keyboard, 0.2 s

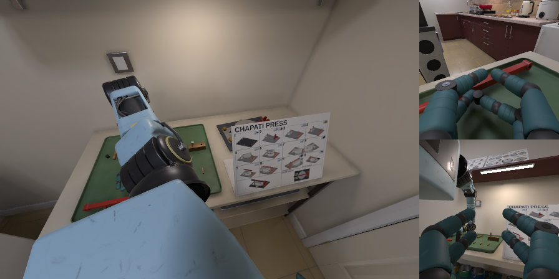R 191 442 -31, -45 -51 74, 87 -6 50, 36, tips 19 -26 131, 19 26 131, -19 26 131, -19 -27 131. L -344 540 253, -33 22 -92, -94 0 34, 3, tips 19 10 131, 19 -10 131, -19 -27 134, -19 -5 119. Base. Head 63 46. Camera 1412, 0 72 70, 100 0 0

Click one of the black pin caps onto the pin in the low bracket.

L> a8 f6 w9
